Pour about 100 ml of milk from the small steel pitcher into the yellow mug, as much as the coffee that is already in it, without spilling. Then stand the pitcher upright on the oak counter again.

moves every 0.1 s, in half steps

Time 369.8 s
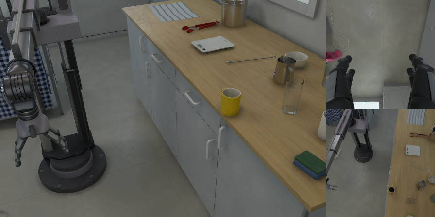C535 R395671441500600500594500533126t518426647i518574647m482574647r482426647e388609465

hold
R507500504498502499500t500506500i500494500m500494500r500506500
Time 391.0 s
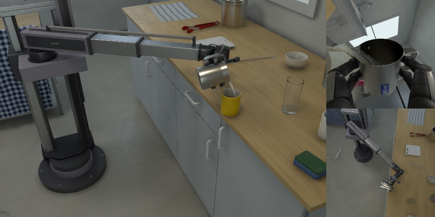C535 R546652525470490405474405519076t518453647i518546647m482547647r482451647e540658591

R491516500502500476500
R491520500503500470500
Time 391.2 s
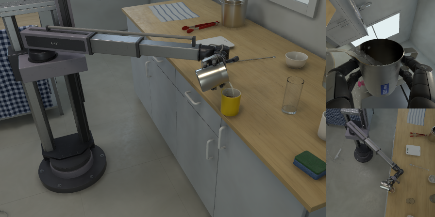C535 R545654525470493405465408518076t518453647i518546647m482547647r482451647e540658591

R491524500502500467500
R488524501502500467500
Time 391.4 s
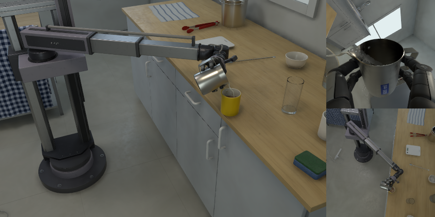C535 R544657525469497405454413517076t518453647i518546647m482547647r482451647e539658591

R487524500503500470500
R487518500502500476500
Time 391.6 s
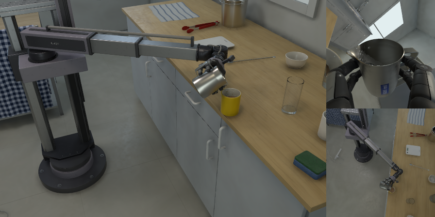C535 R543659525469501405446418517076t518453647i518546647m482547647r482451647e538659591

R489512499502500483500
hold
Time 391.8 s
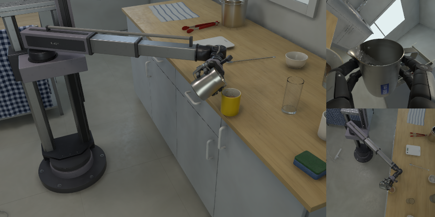C535 R541661524469504405439423517076t518453647i518546647m482547647r482451647e536659591

hold
hold
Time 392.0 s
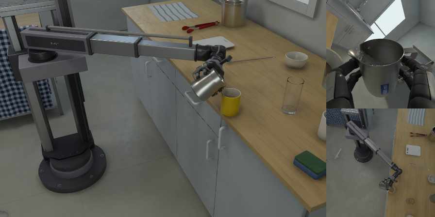C535 R541661524469505405438424516076t518453647i518546647m482547647r482451647e536659591

R500498500500500500500
hold
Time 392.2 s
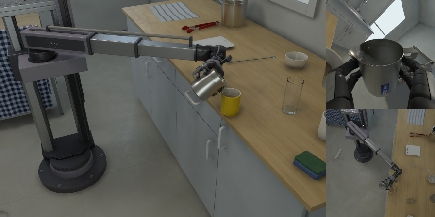C535 R541661524469505405438424516076t518453647i518546647m482547647r482451647e536659591

hold
hold
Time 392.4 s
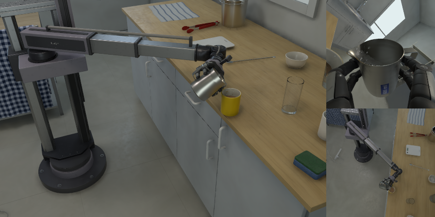C535 R541661524469505405438424516076t518453647i518546647m482547647r482451647e536659591

hold
hold
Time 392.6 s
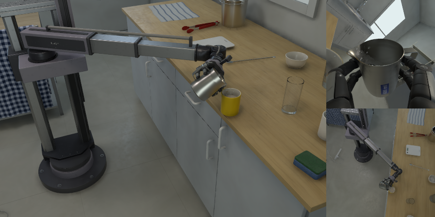C535 R541661524469505405438424516076t518453647i518546647m482547647r482451647e536659591

hold
hold
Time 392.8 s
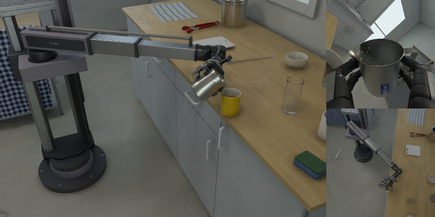C535 R541661524469505405438424516076t518453647i518546647m482547647r482451647e536659591

R493500510501498498500
R487504520501492494500
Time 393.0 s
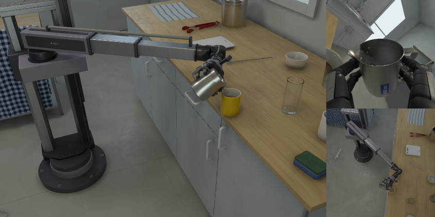C535 R541662525470505405437424516076t518453647i518546647m482547647r482451647e535659592

R482506533501486489500
R479510548503482486500
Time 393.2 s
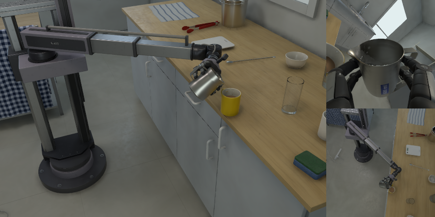C535 R539662528475506403433426512076t518453647i518546647m482547647r482451647e530659596

R481512560504476484500
R485512569504472480500
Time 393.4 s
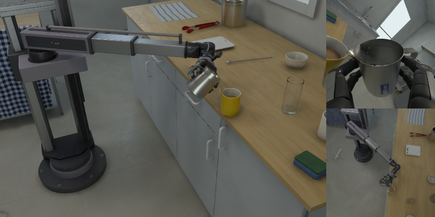C535 R537664535484509402428431506076t518453647i518546647m482547647r482451647e523659602

R497514573507470479500
R510516569509472480500
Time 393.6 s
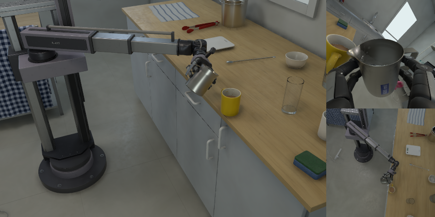C535 R537666543496512401422437495076t518453647i518546647m482547647r482451647e515659611

R522514564509470480500
R529514564510470481500
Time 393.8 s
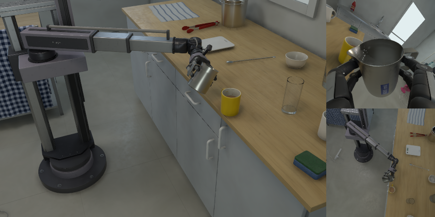C535 R540667550509514401419444485076t518453647i518546647m482547647r482451647e510659617

R537514558511470483500
R548514553511468483500
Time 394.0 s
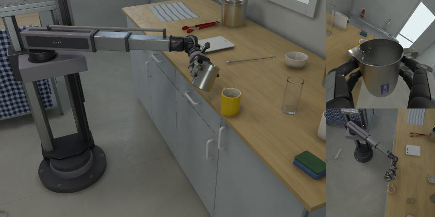C535 R544669557521517404418450473076t518453647i518546647m482547647r482451647e507659622

R554512547513470484500
R559512543513470484500
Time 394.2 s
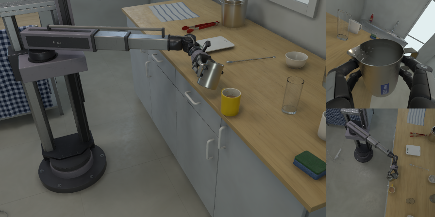C535 R549670561531519407418455464076t518453647i518546647m482547647r482451647e505658624

R568512539513468484500
R574512535514468487500
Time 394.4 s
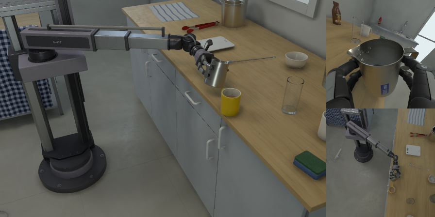C535 R558672567546523414422464449076t518453647i518546647m482547647r482452647e506658625

R579512531513470489500
R583510527513470489500
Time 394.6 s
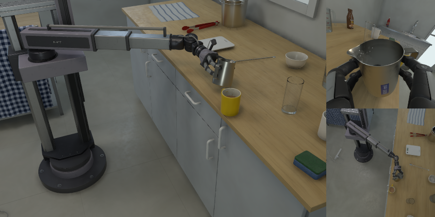C535 R567673571556525421427471439076t518453647i518546647m482547647r482452647e508658625

R588510522515470490500
R590508519514470491500
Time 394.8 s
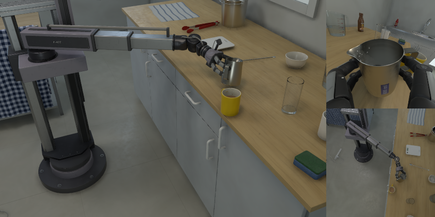C535 R577674574566527429433477429076t518453647i518546647m482547647r482452647e513658623

R596508515514470491500
R598508512513472493500
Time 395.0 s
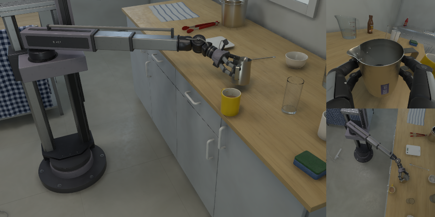C535 R585675576572528436439482423076t518453647i518546647m482547647r482452647e518658619

R599506510513472493500
R598506512512472495500
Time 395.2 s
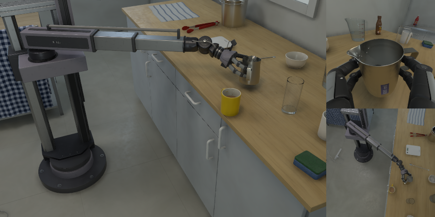C535 R600676577580529448449489415076t518453647i518546647m482547647r482452647e526658615

R602506514511474497500
R606504514511474497500
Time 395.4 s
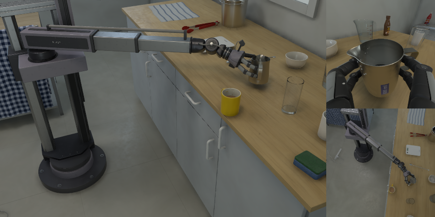C535 R611677579585530458458493410076t518453647i518546647m482547647r482452647e534658611

R603504515510476499500
R597502514507478499500
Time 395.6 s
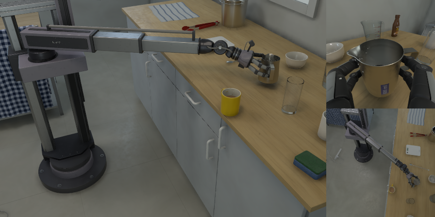C535 R623677581589531467466497406076t518453647i518546647m482547647r482452647e544658608

R586502517505480498500
R573500517504484500500
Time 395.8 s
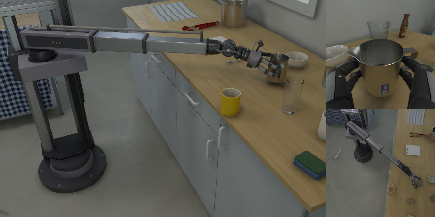C535 R631677582591531473472499404076t518453647i518546647m482547647r482452647e553658605

R551500516503490499500
R530500512501494498500
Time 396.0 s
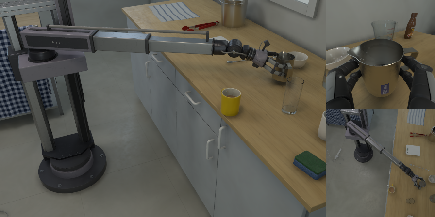C535 R639678585592532479477500403076t518453647i518546647m482547647r482452647e558658604

R513500505500496500500
R504498502500498500500
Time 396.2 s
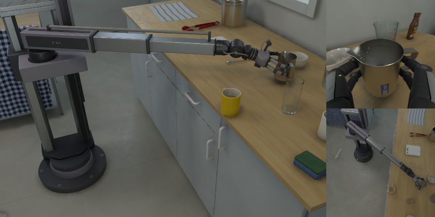C535 R641678586593531480479500402076t518453647i518546647m482547647r482452647e560659604

hold
R498498499
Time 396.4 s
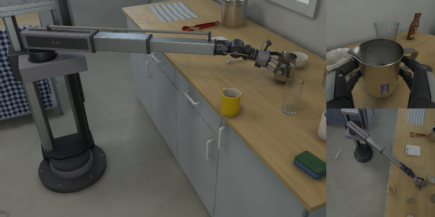C535 R641678586593531480479500402076t518453647i518546647m482547647r482452647e560659604

R498500499
R500508500e500508500
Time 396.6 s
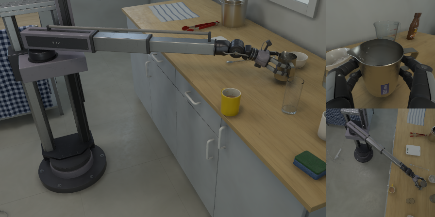C535 R641678585593531480479500402076t518453647i518546647m482547647r482452647e560659604

R500522500e500522500
R500532500e500532500
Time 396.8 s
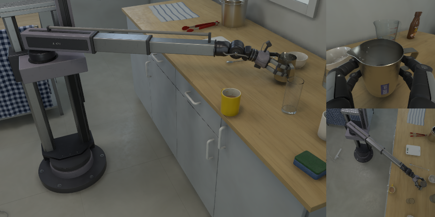C535 R641679586593531480479500402076t518453647i518546647m482547647r482452647e560661604

R498526499e499528502
Re499514502
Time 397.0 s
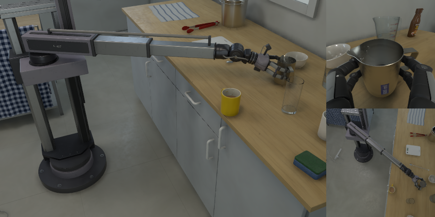C535 R641683585593531480479500402076t518453647i518546647m482547647r482452647e560664604

R499502502
R500502500
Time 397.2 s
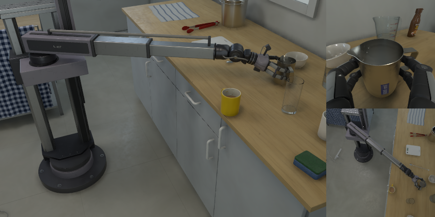C535 R641683586593531480479500402076t518453647i518546647m482547647r482452647e560664604

hold
hold
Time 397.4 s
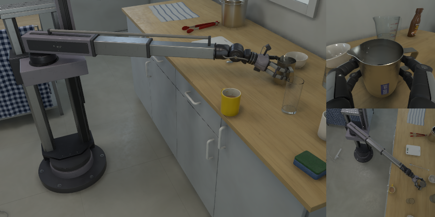C535 R641683586593531480479500402076t518453647i518546647m482547647r482452647e560664604

R500500500
hold
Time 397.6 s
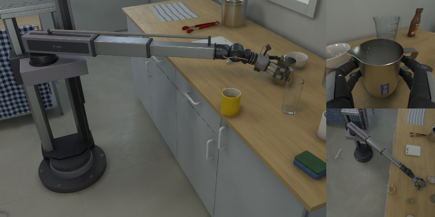C535 R641683586593531480479500402076t518453647i518546647m482547647r482452647e560664604

hold
hold
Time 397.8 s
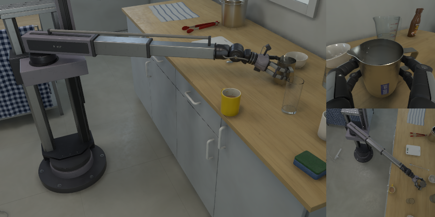C535 R641683586593531480479500402076t518453647i518546647m482547647r482452647e560664604

Rt500522497i500466494m500465494r500536494
Rt500504500i500494500m500494500r500507500
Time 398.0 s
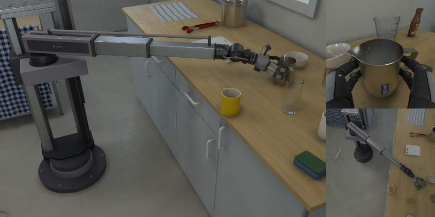C535 R641683586593531480479500402077t518453647i518546647m482547647r482451647e560664604

Rt500499500i500501500m500501500r500499500
Rt500499500i500501500m500501500r500499500
